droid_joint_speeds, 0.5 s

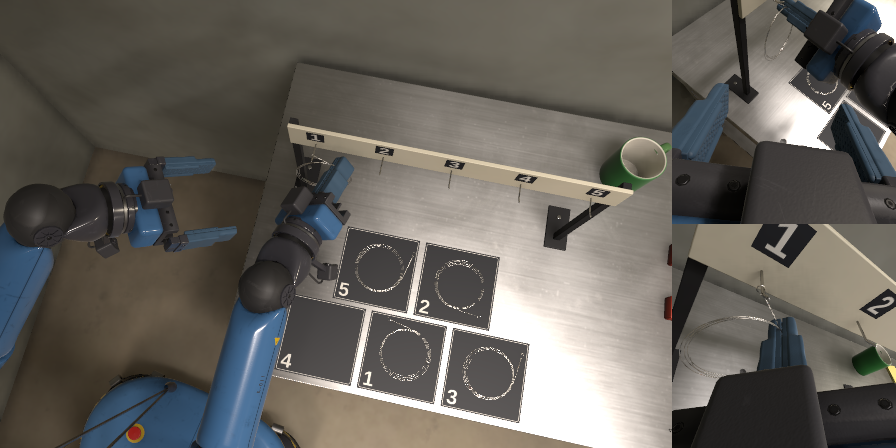R joints -7 6 95 -26 -28 -20, 688 -190 1064, 97 -9 -24, 11 -70 71, 0. L joints -20 10 115 24 -74 -24, 559 -51 1121, 54 -61 -57, -75 -66 0, 94. Torso joints 786. Base. Camera 392 -310 1913, 24 11 -96, 38 -93 -1

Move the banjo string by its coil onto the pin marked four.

[0.04, -0.12, 0.17, 0.12, -0.03, -0.13, 1.00, -0.01, 0.01, -0.01, -0.01, 0.01, 0.00, 0.00, 0.000, 0.000, 0.000, 0.000]
